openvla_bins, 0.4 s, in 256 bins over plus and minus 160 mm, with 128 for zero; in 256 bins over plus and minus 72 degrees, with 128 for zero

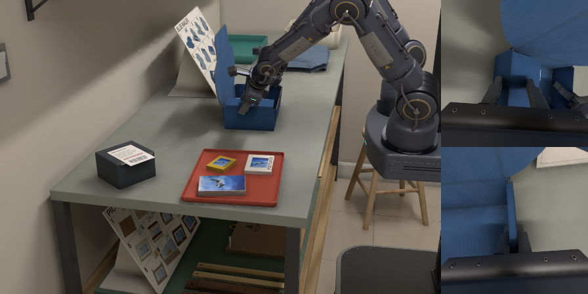R 119 -179 2084, -53 73 43, 17 -41 90, 9. L 73 -135 1855, -30 50 81, 13 -82 55, 44. Base. Camera 1540, -2 -91 -40

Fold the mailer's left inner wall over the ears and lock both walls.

128 128 128 128 128 128 19 131 143 142 95 121 139 101 128 128 128
